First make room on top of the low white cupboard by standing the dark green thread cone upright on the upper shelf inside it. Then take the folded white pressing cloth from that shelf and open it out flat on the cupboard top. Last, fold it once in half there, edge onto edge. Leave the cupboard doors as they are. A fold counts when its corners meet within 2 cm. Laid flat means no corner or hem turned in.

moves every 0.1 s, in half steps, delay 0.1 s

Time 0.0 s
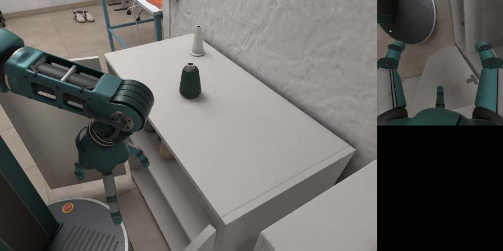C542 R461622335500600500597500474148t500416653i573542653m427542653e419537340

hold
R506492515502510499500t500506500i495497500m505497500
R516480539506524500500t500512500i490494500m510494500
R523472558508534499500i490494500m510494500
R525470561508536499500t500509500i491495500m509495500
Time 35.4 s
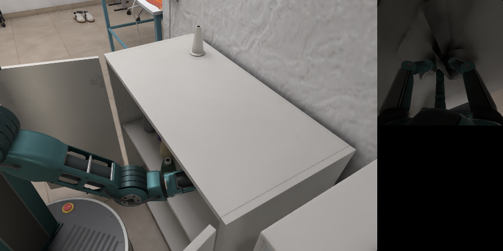C542 R545698376513599503436511424008t500485651i510506651m491505651e460653352

R454458467523512478500i498499499
R441458455526514479500t500501500m502499499
R429460447523514482500
R419458444516512487500
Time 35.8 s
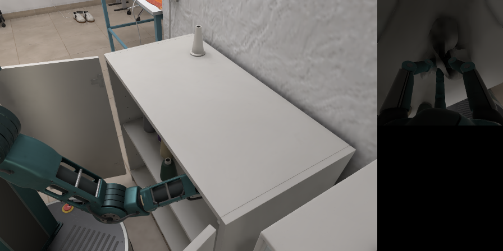C542 R537690371527595514434530431008t500485651i510506651m491505651e448664347

R415460444506510493500
R412464442499510498500t500502499
R410472441493510503500
R410482441490510508500
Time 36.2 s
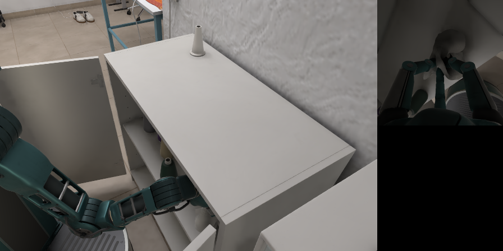C542 R519682359536592518431539439008t500486651i510506651m491505651e432673342

R408490442488510513500t500501500
R409496444487512516500
R407498445486514519500
R404500444486516519500
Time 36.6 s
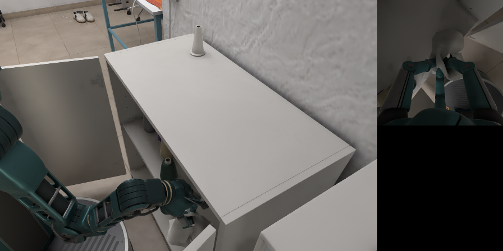C542 R500679348530595508424529442007t500486651i510506651m491505651e422676340

R426500456489514515500i497499499
R463502478493508509500
hold
R502500499499500503500m503499499
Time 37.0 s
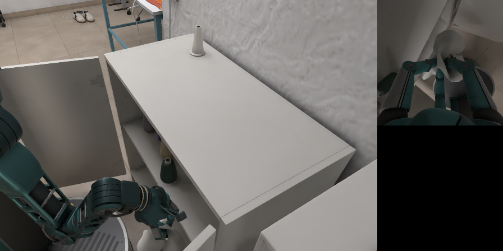C542 R485679339521598499417518447007t500486651i510506651m491505651e417677340

R502498499
hold
hold
R500496500
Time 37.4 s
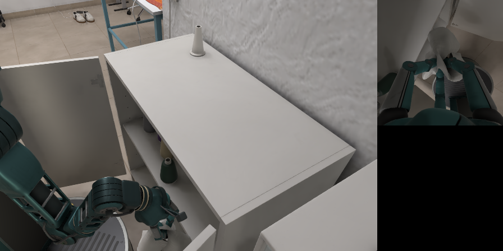C542 R485679339521598499417517447007t500486651i510506651m491505651e418677340

R500488500e500488500
R500482500t500502499e498478501
R500476500e496472501
R500470500e498468501
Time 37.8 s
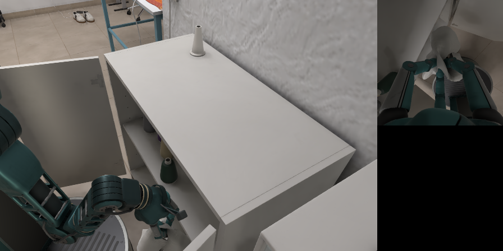C542 R485677339521598499417517447007t500486651i510506651m491505651e418675340

R500462500e500460500
R500456500e502458499
R500450500e506456498
R500446500e510454498
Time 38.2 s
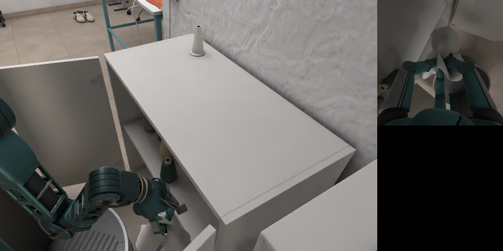C542 R485669339521598499417517447007t500487651i510506651m491505651e418667340

R500450500e506456498
R500454500e502456499
R500458500e500456500
R500458500e500456500
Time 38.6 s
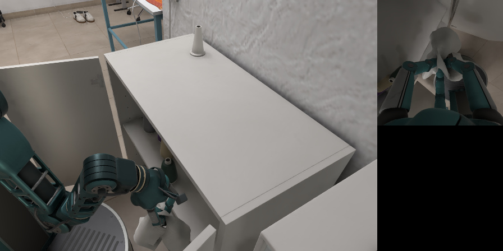C542 R485659339521598499417517447007t500487651i510506651m491505651e419658339

R500458500e500458500
R500456500e502458499
R500458500e500458500
R500460500e498458501
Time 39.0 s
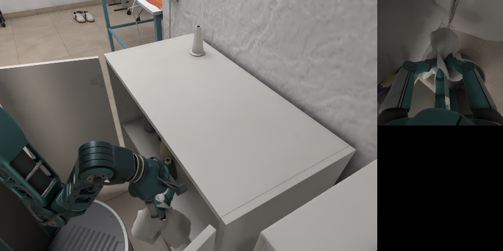C542 R485649339521598499417517447007t500487651i510506651m491505651e419647339

R500458500e500458500
R500458500e500458500
R500458500e500458500
R500460500e498458501
